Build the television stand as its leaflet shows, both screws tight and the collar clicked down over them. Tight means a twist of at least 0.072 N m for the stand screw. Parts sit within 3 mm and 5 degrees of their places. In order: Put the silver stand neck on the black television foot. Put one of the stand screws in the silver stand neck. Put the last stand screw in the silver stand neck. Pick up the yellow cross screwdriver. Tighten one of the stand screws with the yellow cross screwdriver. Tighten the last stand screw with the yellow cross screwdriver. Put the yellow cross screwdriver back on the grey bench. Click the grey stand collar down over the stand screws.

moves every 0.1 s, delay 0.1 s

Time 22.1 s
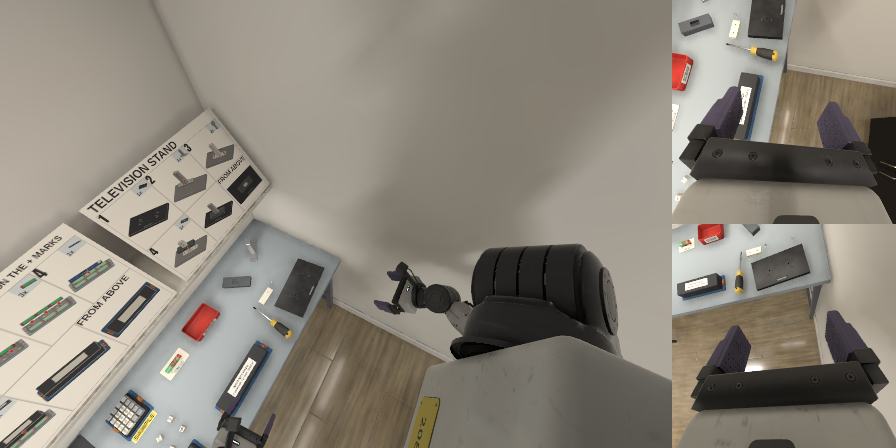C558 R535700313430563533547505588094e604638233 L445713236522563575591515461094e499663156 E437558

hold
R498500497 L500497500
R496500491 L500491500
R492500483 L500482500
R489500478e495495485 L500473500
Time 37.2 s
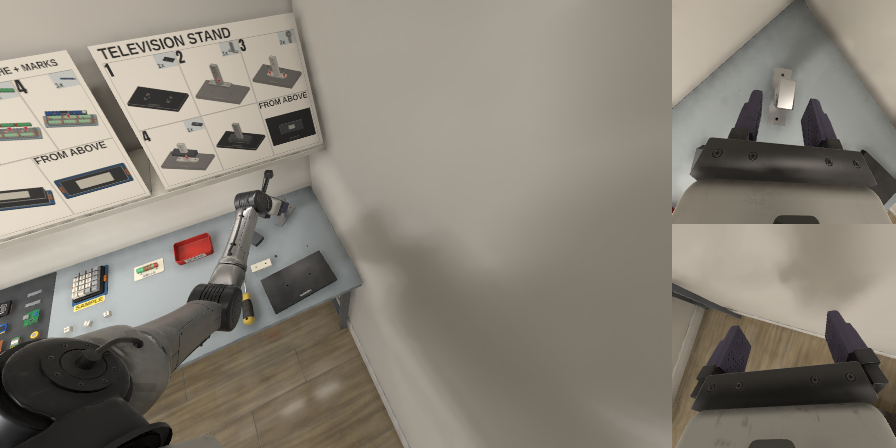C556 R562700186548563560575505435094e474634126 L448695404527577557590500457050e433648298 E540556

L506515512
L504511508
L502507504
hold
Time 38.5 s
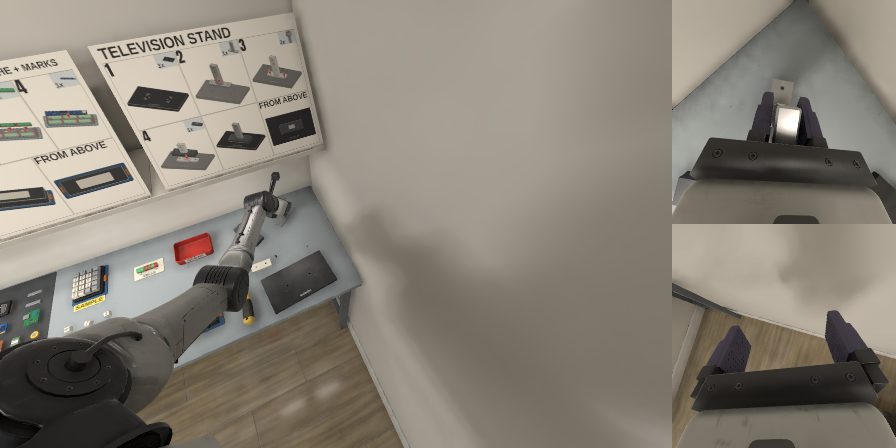C556 R562700186548563560575505435094e474634126 L451702409527577557590500457020e435644304 E540556

hold
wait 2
L500496500
L500491498
L502486492499502500500
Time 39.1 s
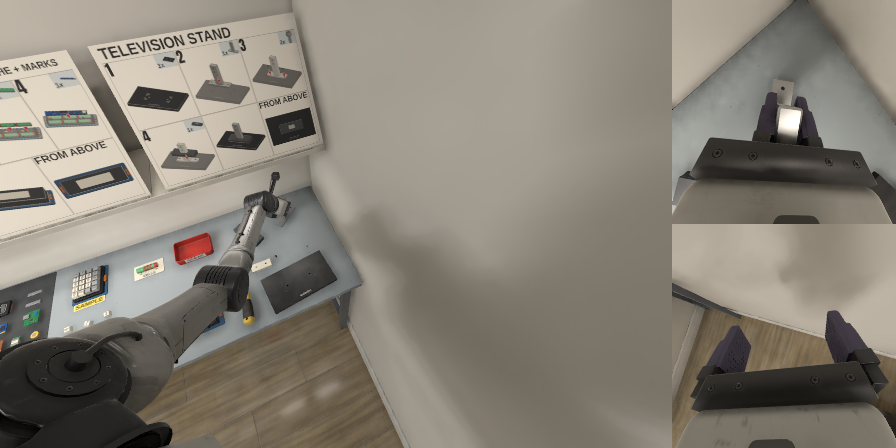C556 R562700186548563560575505435094e474634126 L451701409527577557590500457020e435645303 E540556

L504483484499504501500
L507482470499506501500e490520469
L510483459499507500500e488523461
L512486450499509500500e488523456
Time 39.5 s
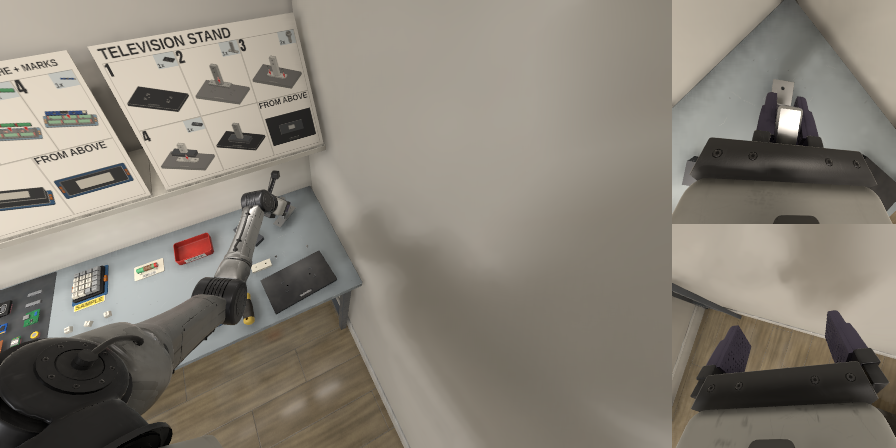C556 R562700186548563560575505435094e474634126 L452694400529578555588501452020e431652291 E540556

L514489446499510500500e489520455
L516492444499511500500e489517454
L516494443499512500500e489513455
L517496443500512500500e489511456
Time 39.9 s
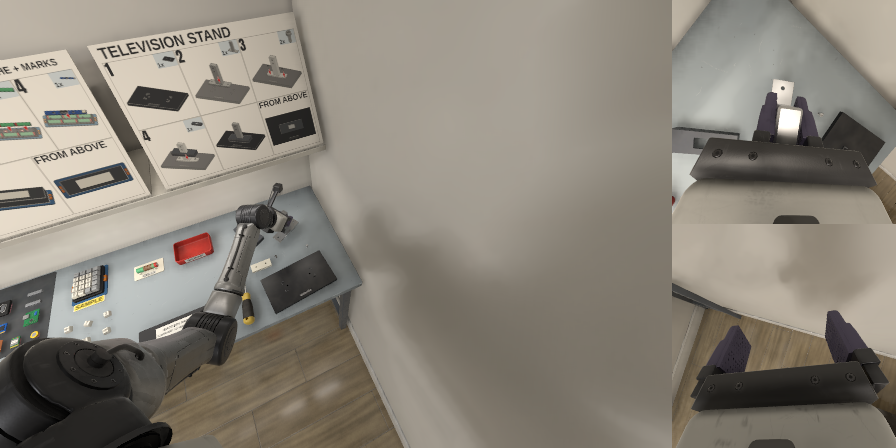C556 R562700186548563560575505435094e474634126 L458689378536579549580500440020e427659272 E540556

L517498444500513500500
L518501444500514499500
L519503446500515499500
L519507451500516498500
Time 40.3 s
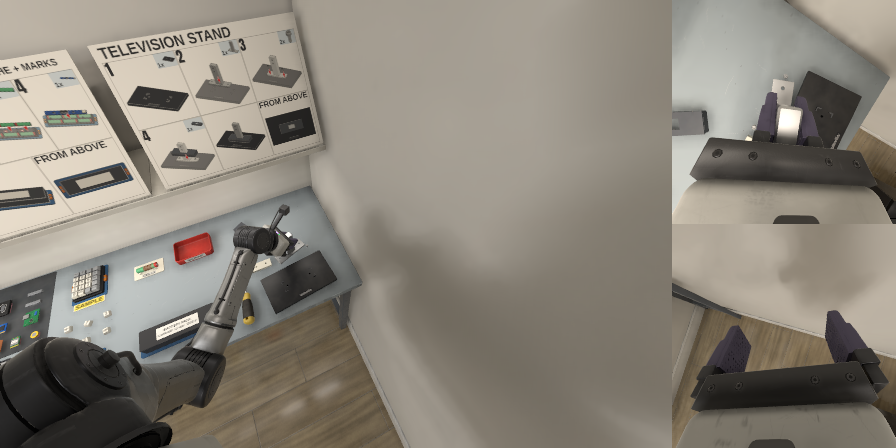C556 R562700186548563560575505435094e474634126 L465689355545579542568500427020e423662255 E540556

L517509459500515498500e486499474
L512508471501512498500
L507506482501508499500
L504504492500505499500
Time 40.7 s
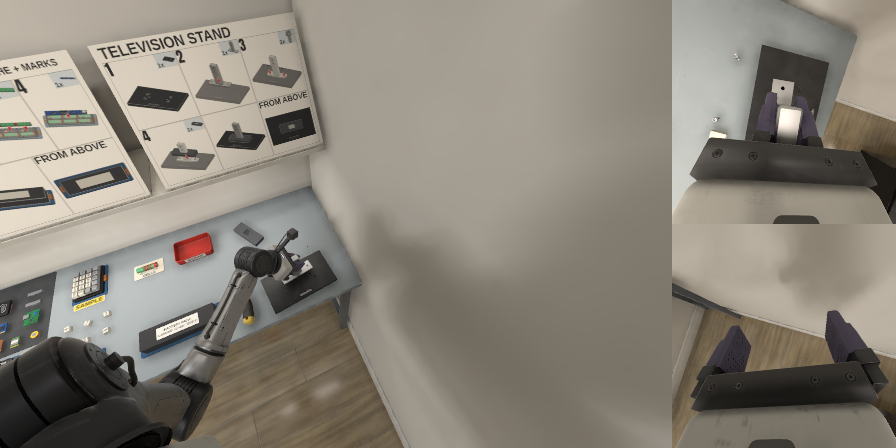C556 R562700186548563560575505435094e474634126 L471692340553578533553500415020e418662247 E540556

L502501498500502500500
hold
hold
L500502500
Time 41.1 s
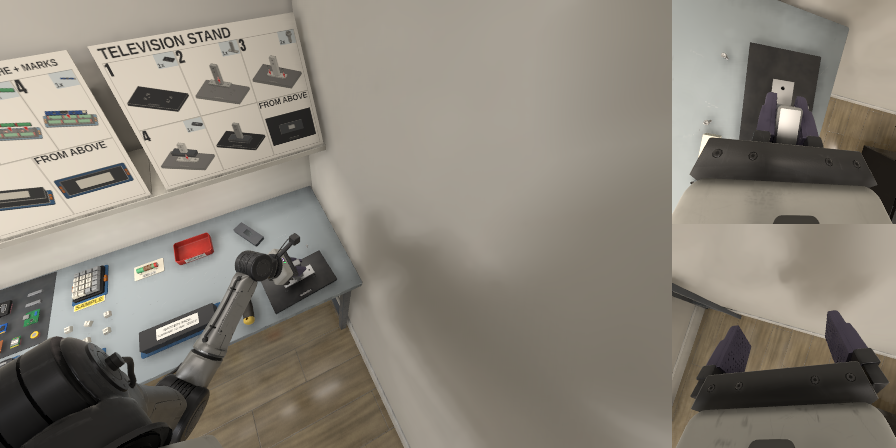C556 R562700186548563560575505435094e474634126 L471693338554578532551500414020e418662247 E540556

L499505500
L499508499
L499510499
L499510499
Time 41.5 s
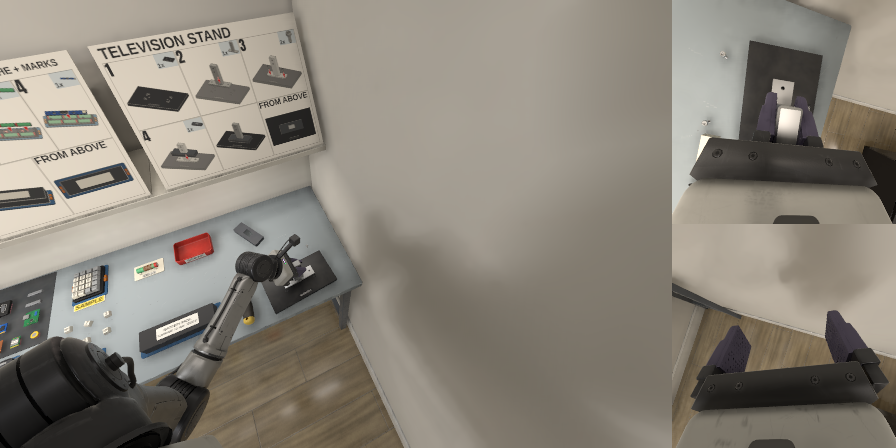C556 R562700186548563560575505435094e474634126 L471695338554578532551500414020e418662246 E540556

L500509500
L500506500
L500503500
L500501500
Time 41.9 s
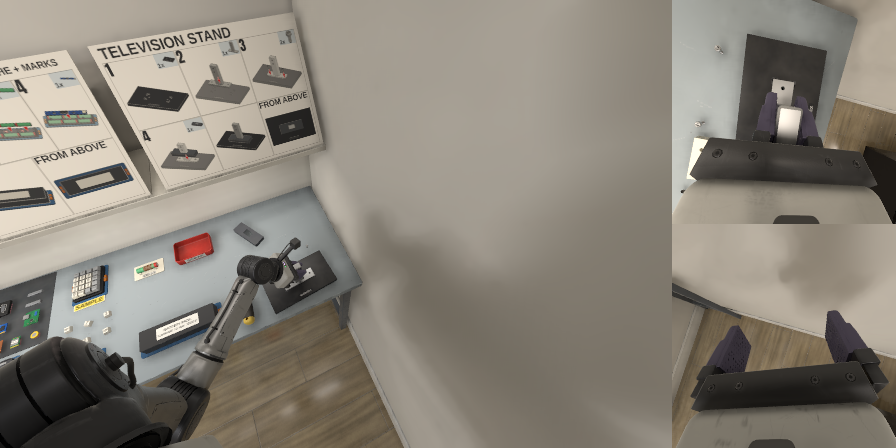C556 R562700186548563560575505435094e474634126 L471699338554578532551500414020e419662246 E540556

hold
L500501500500500500500
hold
hold
L500500500
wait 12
L500500500500500500526
hold
hold
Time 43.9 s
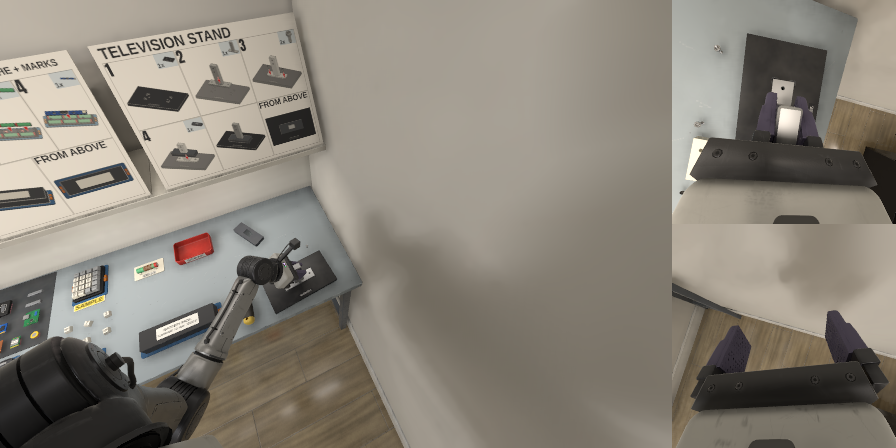C556 R562700186548563560575505435094e474634126 L471699338555577532551500414020e419662246 E540556

hold
hold
hold
L499498499
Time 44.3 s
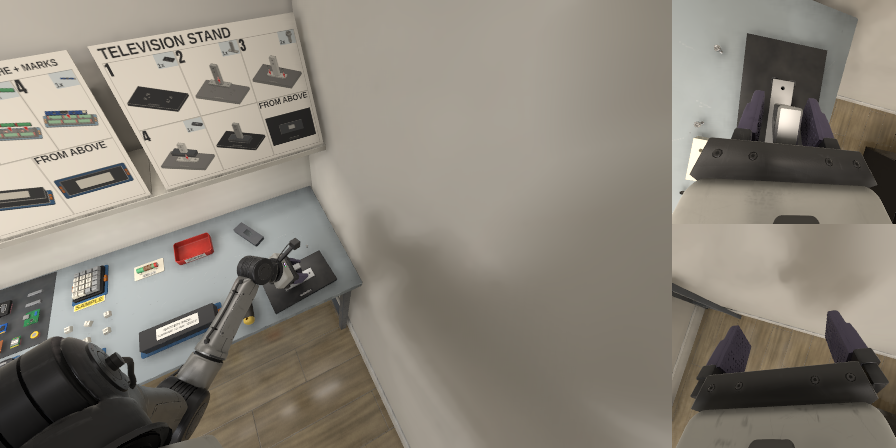C556 R562700186548563560575505435094e474634126 L471699338555577532551500414046e419662246 E540556

L496495498
L491488496501501500500
L486480493501502501500
L485470493503506504500
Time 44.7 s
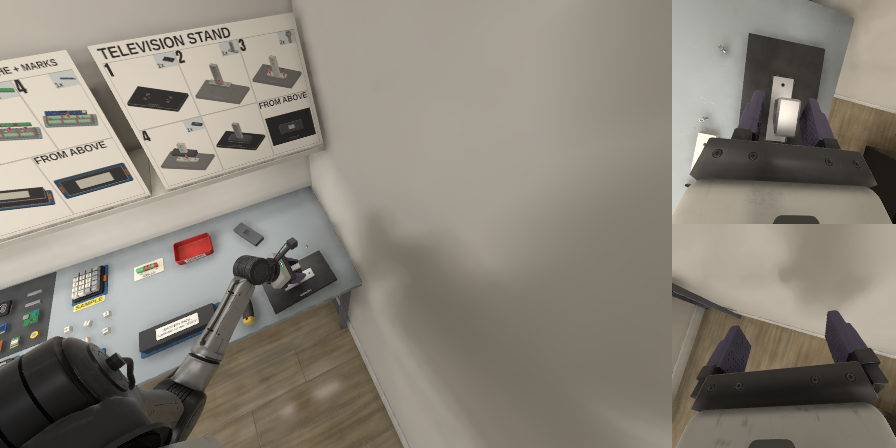C556 R562700186548563560575505435094e474634126 L468694336555577532550501413046e415661244 E540556

L487463498506512508500
L492460505509520513482
L498460512512528517500
L503464518514534520500e468482558
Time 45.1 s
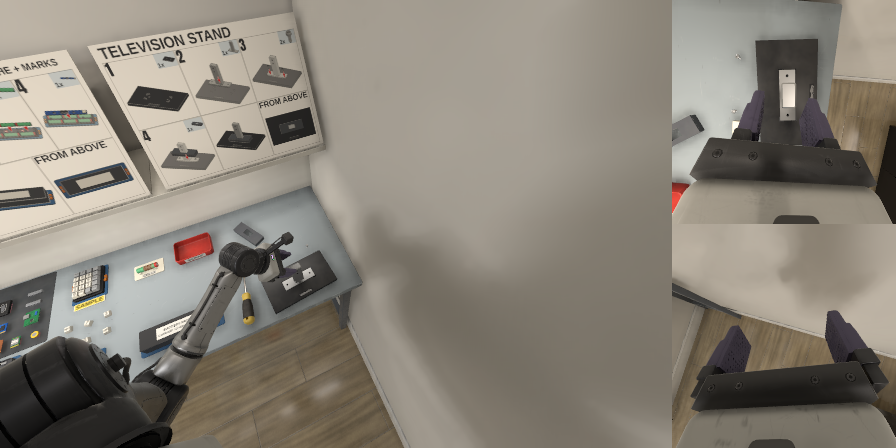C556 R562700186548563560576505435094e474634126 L464678337549582528524518405046e405658254 E540556

L506470521515538521500
L507478522514539521500
L508486523512540520500
L508494524510541519500
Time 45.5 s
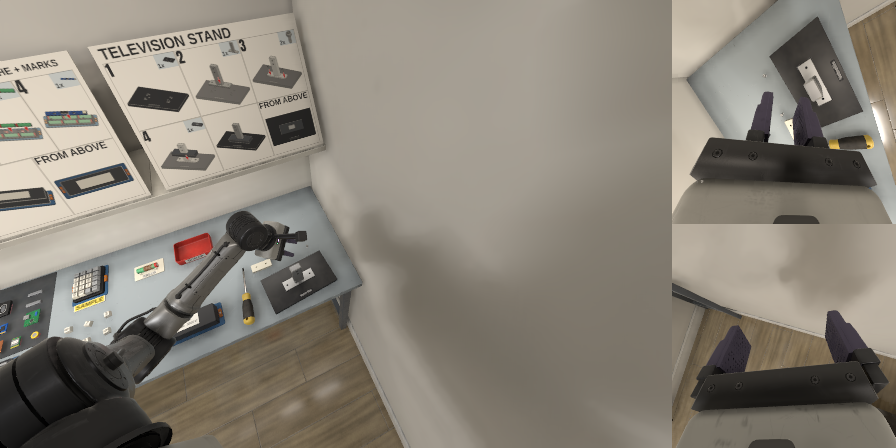C556 R562700186548563560576505435094e474634126 L467669346537590522464535414028e395648279 E540556

L507501524508542518500
L507509524507542517500
L507517524506543516500
L508525524505544515500
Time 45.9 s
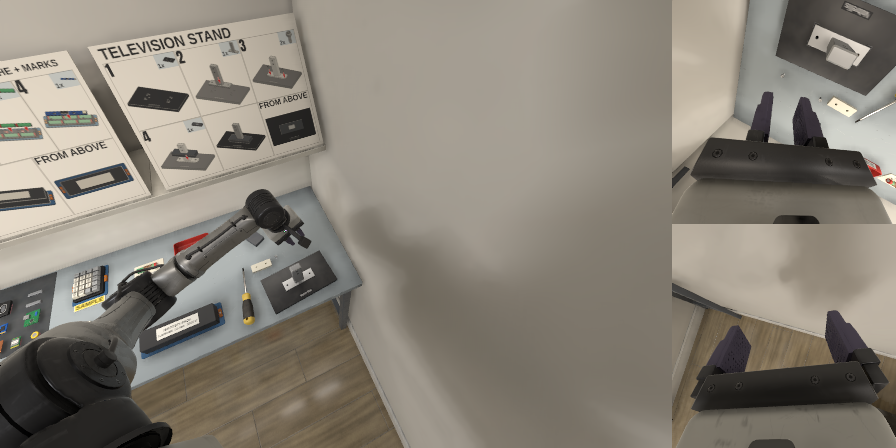C556 R562700186548563560575505435094e474634126 L470672356524596513415527455028e397638298 E540556

L507531523503544514500
L507538522502544514500
L506544520501543513500
L506547518499541511500
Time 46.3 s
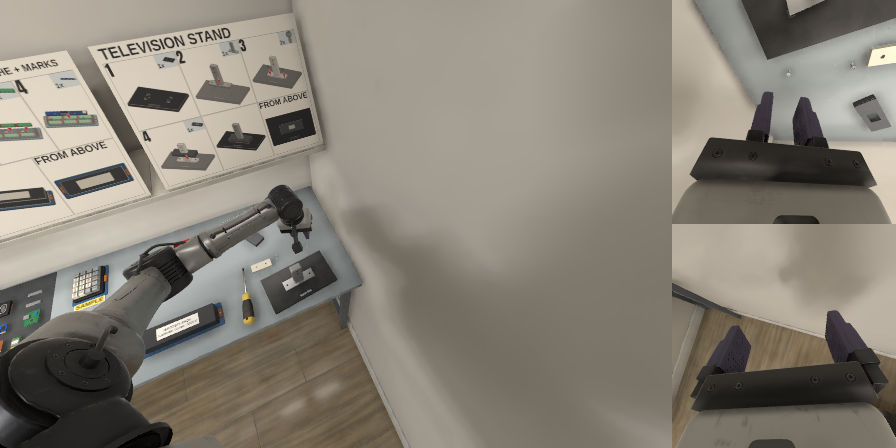C556 R562700186548563560575505435094e474634126 L473687365510599505402509515028e407634309 E540556

L505544515498536509500
L504536511499528507500
L503526507499519504500
L502516503499511502500
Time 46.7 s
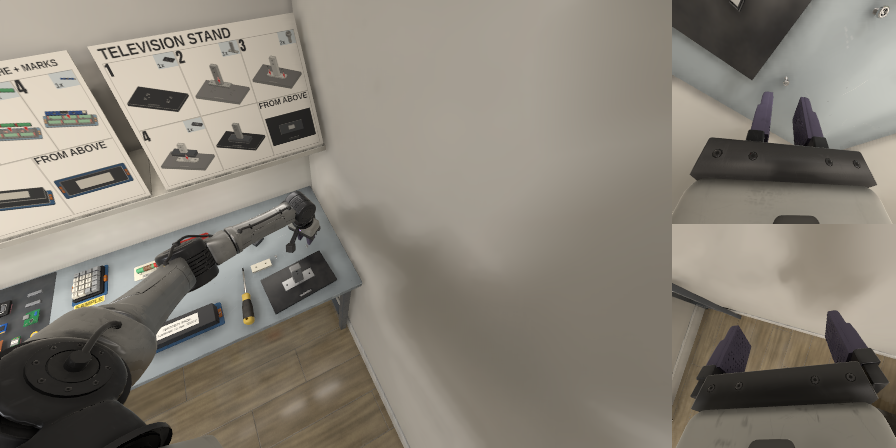C556 R562700186548563560575505435094e474634126 L474703370501600500416500554028e420634313 E540556

hold
hold
hold
L500500500
L500502500
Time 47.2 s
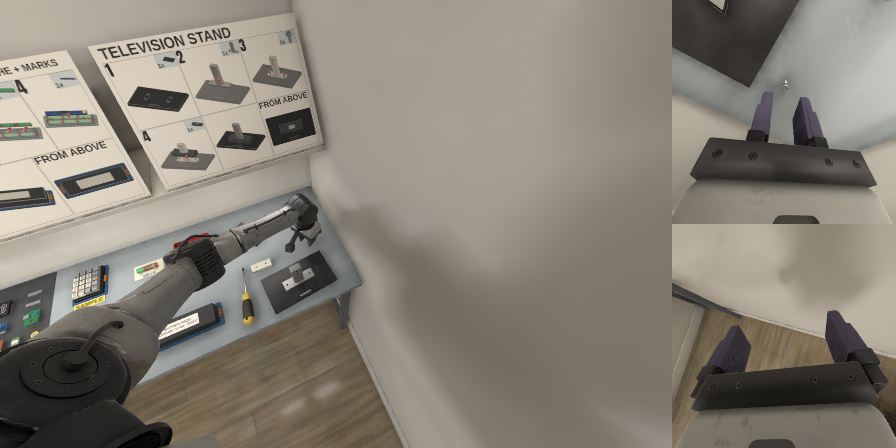C556 R562700186548563560575505435094e474634126 L474704371500600500418500557028e421634313 E540556

L500507500
L501513500
L501518501
L500518501
